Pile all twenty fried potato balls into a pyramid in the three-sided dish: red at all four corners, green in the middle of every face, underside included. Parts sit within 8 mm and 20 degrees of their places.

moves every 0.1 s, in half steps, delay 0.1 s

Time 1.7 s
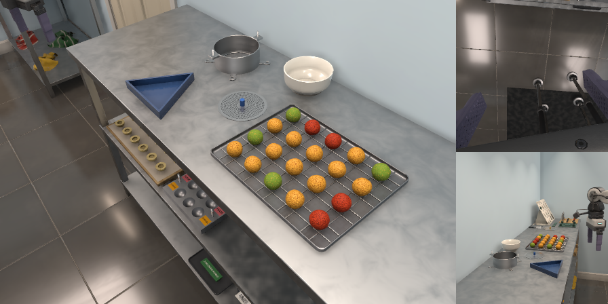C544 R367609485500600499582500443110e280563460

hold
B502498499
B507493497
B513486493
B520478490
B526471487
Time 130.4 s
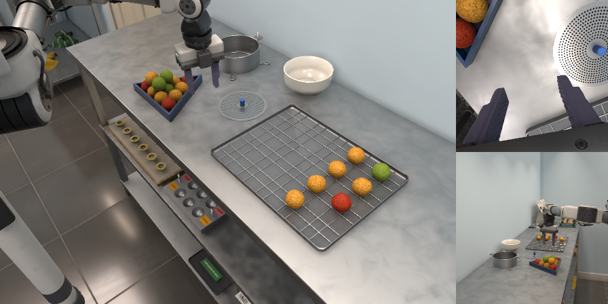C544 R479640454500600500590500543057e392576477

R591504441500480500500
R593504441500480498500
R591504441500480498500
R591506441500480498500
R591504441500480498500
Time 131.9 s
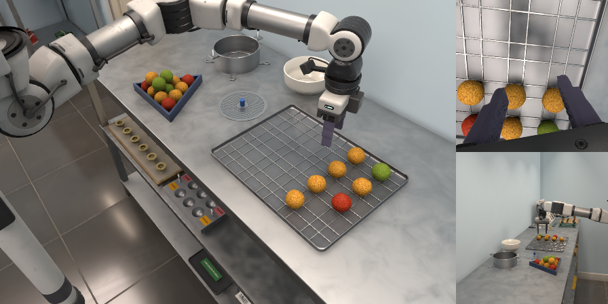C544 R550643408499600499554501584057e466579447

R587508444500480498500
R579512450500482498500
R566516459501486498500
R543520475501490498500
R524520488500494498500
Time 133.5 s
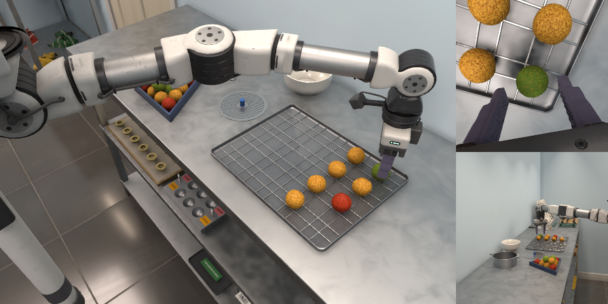C544 R574655393500600500537500593057e485591412

R500524502
R500512500
R500504498
hold
R500500500500500500493
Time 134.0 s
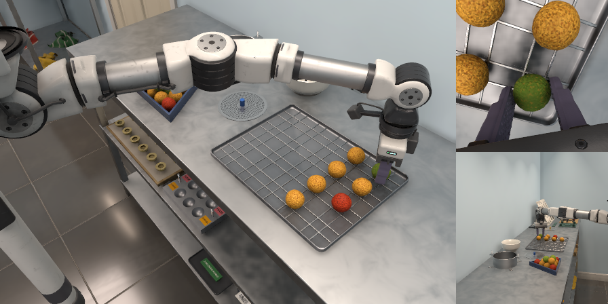C544 R574659393500600500537500593040e485593412

hold
hold
hold
R500480500
R497460503500500500507
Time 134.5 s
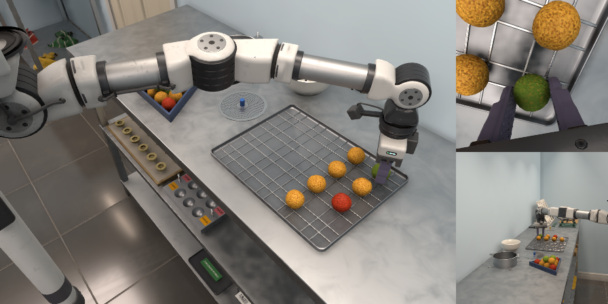C544 R573659393500600500537500593037e485593412

R480438513
R461430528
R439440545
R419460558
R409480565
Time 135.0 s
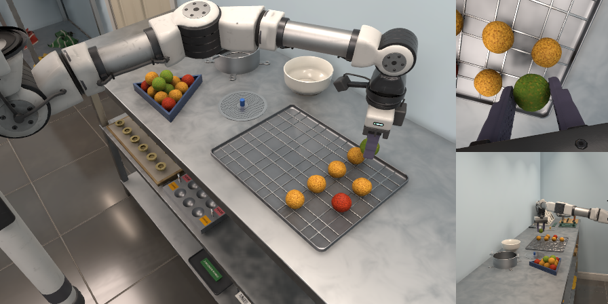C544 R561643402500600500537500593038e476581433

R407490567
R407494565
R407494565
R407494567
R407494567
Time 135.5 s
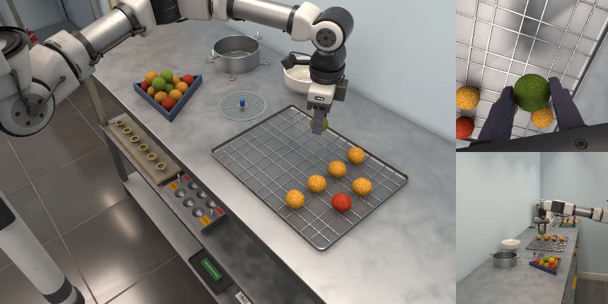C544 R539641418500600500537500593038e459577453

R407494567
R407494565
R405494566e399498551
R405494568
R407494567
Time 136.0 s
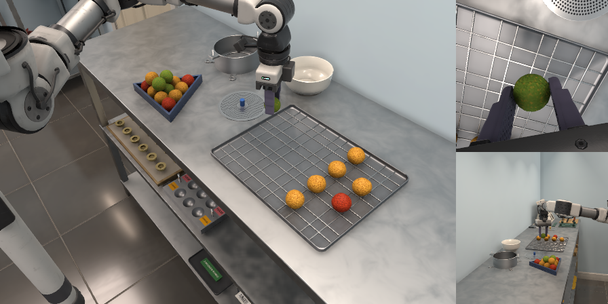C544 R512639437500600500537500593038e428574471

R407494567
R407494567
R407492565
R407494565
R407494565
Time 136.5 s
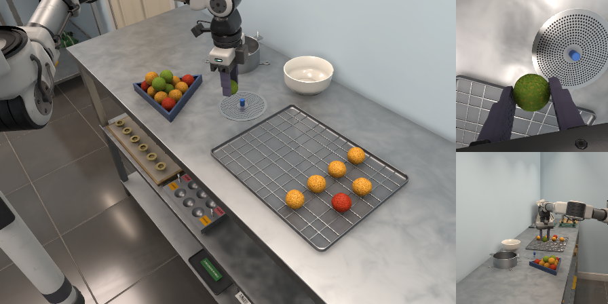C544 R489637453500600500537500593038e404572476

R409494565
R409494565
R407494565
R409496565
R417502559
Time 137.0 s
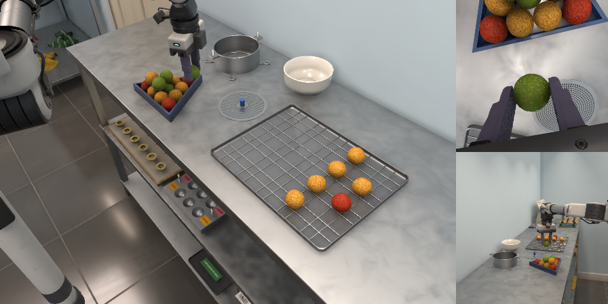C544 R462636473501600500537500593038e371572472

R432508549
R453516534
R474518521
R490514509
hold
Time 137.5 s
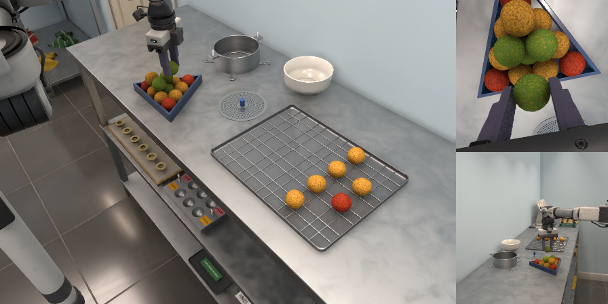C544 R451639481500600500537500593038e361575469

hold
hold
R500514500
R502530500
R502540500
R500540500
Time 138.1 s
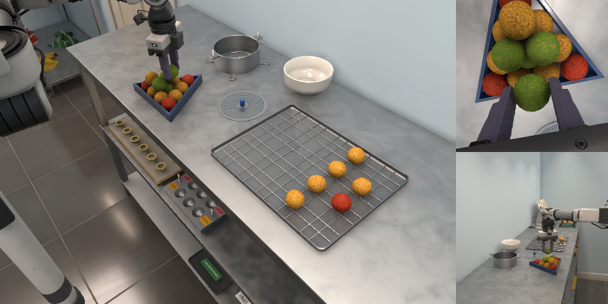C544 R452643481500600500537500593038e362577469

R500534500
R500524498500502500510
R500512500500502500509
R500504500
hold
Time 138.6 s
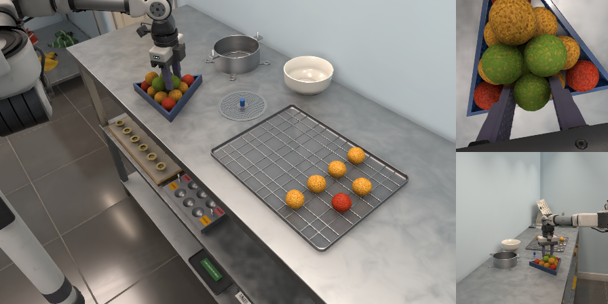C544 R452650481500600500538500593048e362580470

hold
hold
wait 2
R500482500
R503462495
R517450475500506500500e513480501
